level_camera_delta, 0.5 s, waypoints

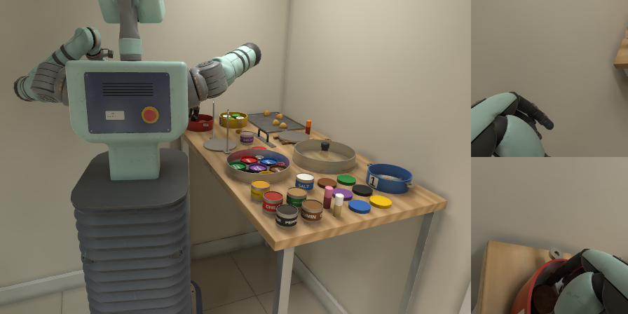R -187 484 1568, -17 98 6, 34 0 94, 27, tips 12 12 104, 12 66 105, 6 36 58. L -505 286 1429, 1 100 0, -4 0 -100, 28, tips 13 -12 104, 13 -67 106, 6 -37 62. Base. Camera 503, 1 38 92, 100 -3 0

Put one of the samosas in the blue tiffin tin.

R512447501499503497501t500499500i500500500m500500504 L500500500500500500501t500500500i500500500m500500500 B500500500
